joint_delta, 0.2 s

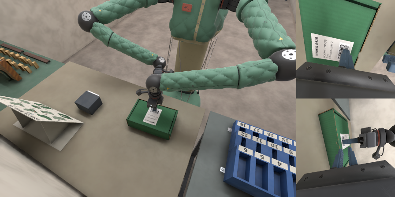R joints 83 37 -126 131 -18 -78 -158, 640 -40 124, 90 30 -31, 29 10 95, 16. L joints 84 26 -103 99 81 -75 169, 738 -11 87, 0 0 -100, -100 -6 0, 0. Torso joints 745. Base. Camera 1186 187 781, -56 -30 -77, -43 90 -3

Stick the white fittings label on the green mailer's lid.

R500500500500500500500500 L498500499498499502499500 B500500500
